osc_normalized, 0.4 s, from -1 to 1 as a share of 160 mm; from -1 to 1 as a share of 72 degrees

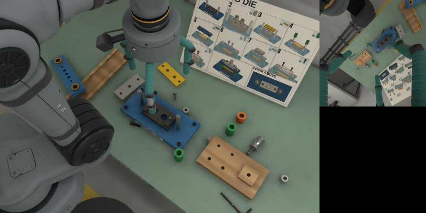R 396 -108 382, 0 -1 -100, 0 100 -1, 128. Camera 111 -365 970, 36 32 -88, 61 -79 -4

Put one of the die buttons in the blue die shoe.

[-0.024, 0.262, -0.533, 0.001, -0.003, -0.007, -1.00]
